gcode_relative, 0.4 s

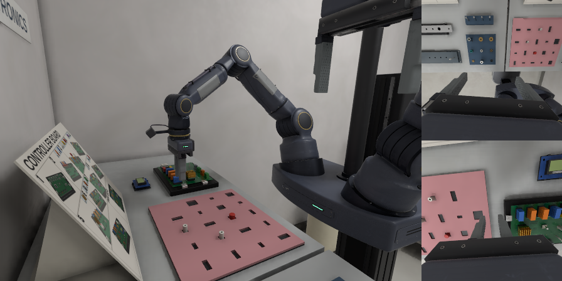R 536 -166 83, 0 0 -100, 10 -100 0, 28. L 392 289 358, 0 0 -100, 0 -100 0, 110. Base. Camera 686 510 347, -35 -91 -21, -94 35 1

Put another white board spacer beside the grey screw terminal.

T1 G91 G1 X15.2 Y95.6 Z-0.5
